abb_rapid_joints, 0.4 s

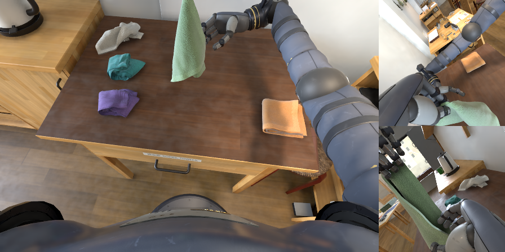R joints 65 12 -35 33 113 -97 -11, 591 -57 981, -76 58 -29, 60 80 0, 36, tips 15 21 124, 21 73 125, 4 72 125, -12 73 122, -27 75 110. L joints 114 17 -101 60 139 -73 -49, 588 0 1138, 0 0 -100, 0 100 0, 0, tips 16 -40 125, 23 -52 126, 4 -49 124, -12 -47 122, -27 -49 109. Torso joints 656. Base. Head 0 62. Camera 115 0 1348, 47 0 -88, 0 -100 0
T_ROB_R: MoveAbsJ [64.7,12.3,-35.1,33.2,113.2,-97.3,-10.5], vmax, fine, tool0;
T_ROB_R: g_MoveTo 36.2;
T_ROB_R: Set_thumb [15.0,21.2,124.0];
T_ROB_R: Set_index [21.1,72.5,125.2];
T_ROB_R: Set_middle [4.0,72.3,125.0];
T_ROB_R: Set_ring [-12.0,73.1,121.9];
T_ROB_R: Set_little [-27.3,75.3,109.6];
T_ROB_L: MoveAbsJ [113.6,16.5,-100.5,60.1,139.0,-73.0,-49.5], vmax, fine, tool0;
T_ROB_L: g_MoveTo 0.0;
T_ROB_L: Set_thumb [16.3,-39.8,125.1];
T_ROB_L: Set_index [22.6,-52.5,126.3];
T_ROB_L: Set_middle [4.2,-49.5,124.3];
T_ROB_L: Set_ring [-12.3,-47.4,122.0];
T_ROB_L: Set_little [-27.2,-49.0,109.3];
Set_torso [655.6];
Set_base [0.0,0.0,0.0];
Set_head [0.0,62.0];

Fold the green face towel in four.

T_ROB_R: MoveAbsJ [60.0,15.7,-35.3,44.5,114.8,-94.3,-5.6], vmax, fine, tool0;
T_ROB_R: Set_thumb [15.2,21.4,124.5];
T_ROB_R: Set_index [21.1,72.6,125.2];
T_ROB_R: Set_middle [4.1,72.9,124.6];
T_ROB_R: Set_ring [-12.1,73.6,121.9];
T_ROB_R: Set_little [-27.2,75.3,109.7];
T_ROB_L: MoveAbsJ [113.6,16.5,-100.5,60.0,139.0,-73.1,-49.5], vmax, fine, tool0;
T_ROB_L: Set_thumb [19.9,-75.8,106.4];
T_ROB_L: Set_index [18.5,-30.3,116.3];
T_ROB_L: Set_middle [4.9,-41.8,120.0];
T_ROB_L: Set_ring [-12.3,-47.6,121.9];
T_ROB_L: Set_little [-27.1,-49.8,109.3];
Set_torso [654.7];
Set_base [0.2,0.0,0.0];
